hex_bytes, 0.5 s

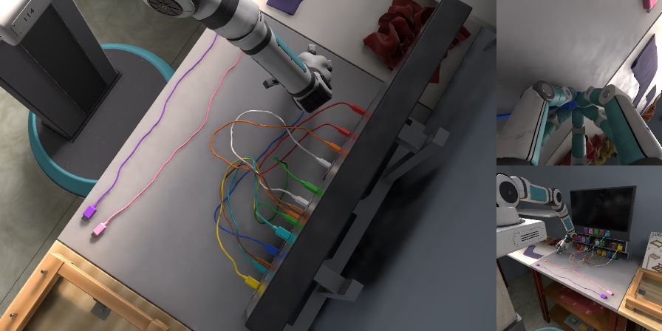R 161 1249 551, 8 79 61, 67 -49 55, 11, tips 0 -19 146, 9 -4 141, 6 8 141, -7 8 141, -20 -1 145. Base. Camera 1274, 1 98 22, 100 -1 0

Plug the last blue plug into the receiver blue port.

8EF8B95946BA70CA46FFF80080D8007D68047ED7E57E57E58197F17E682D7FF7E3800800800
